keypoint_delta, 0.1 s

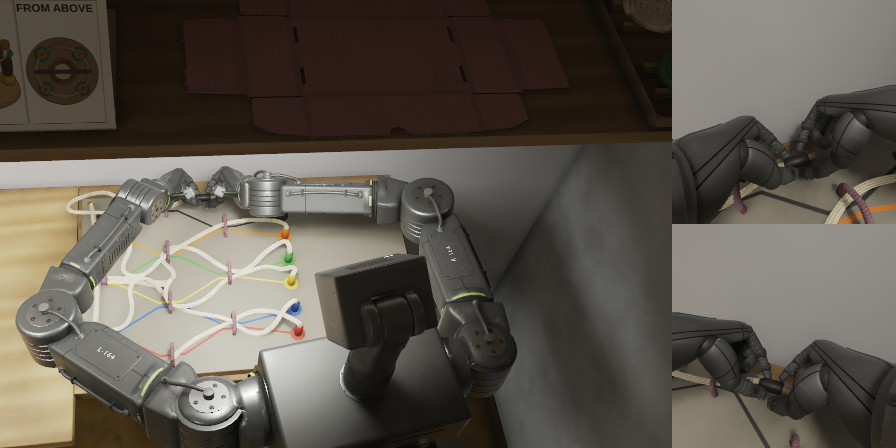R -69 1349 961, -54 84 -4, -7 0 100, 13, tips 12 21 105, 12 57 106, 6 36 60, -8 35 52, -18 34 47. L -94 1350 958, 56 82 12, 20 0 -98, 4, tips 13 -28 105, 13 -52 106, 5 -37 56, -8 -33 51, -17 -33 46. Base. Camera 1385, 12 82 56, 99 -14 0

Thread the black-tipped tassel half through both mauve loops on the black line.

R500500500501500495500500504t500500500i500499499m500500503r500500502l500500501 L500500500499500504501500495t501492498i501508498m500500500r500500500l500500500
